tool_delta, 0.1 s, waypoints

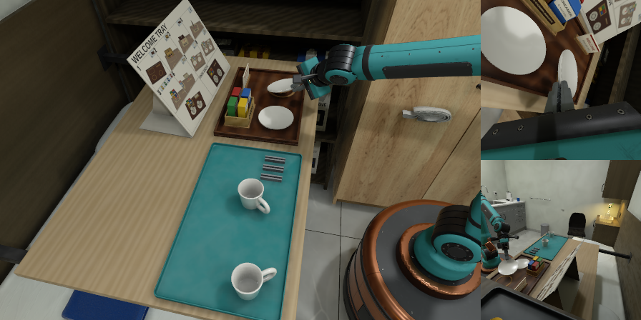R 157 630 877, -41 70 58, -41 -71 57, 4. Camera 727, -3 74 67, 100 4 0

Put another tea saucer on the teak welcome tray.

R472513553499484516497
